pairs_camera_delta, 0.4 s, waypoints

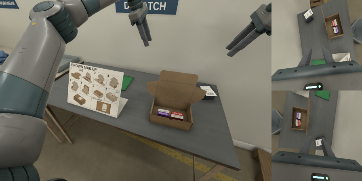R 443 -188 533, -22 51 83, 34 -76 55, 44. L 68 -276 640, 38 64 67, -34 77 -55, 45. Base. Head 20 39. Camera 621, 0 -77 -63

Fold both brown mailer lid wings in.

R: position x=+2 y=+1 z=+1 | L: position x=+2 y=+0 z=+1 rotation rx=-0.1 ry=+0.0 rz=+0.0 | base forward=-36 left=-62 turn_left=+4.3
